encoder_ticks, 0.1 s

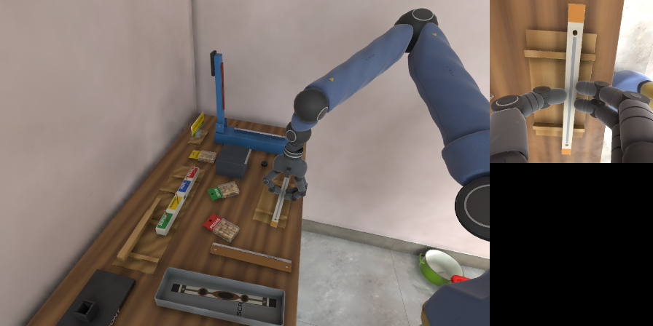R joints 22 117 -34 135 -66 10 -28, 384 -610 27, 1 -1 -100, -89 46 -1, 11, tips 0 -18 158, 15 16 160, -15 15 160. Torso joints 512. Base. Camera 683 -2 679, -19 -76 -62, -98 18 7
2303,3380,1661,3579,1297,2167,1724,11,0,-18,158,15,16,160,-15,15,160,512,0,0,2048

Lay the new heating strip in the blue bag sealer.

2309,3393,1677,3579,1288,2191,1725,0,0,-16,157,15,13,159,-15,13,159,513,0,0,2048
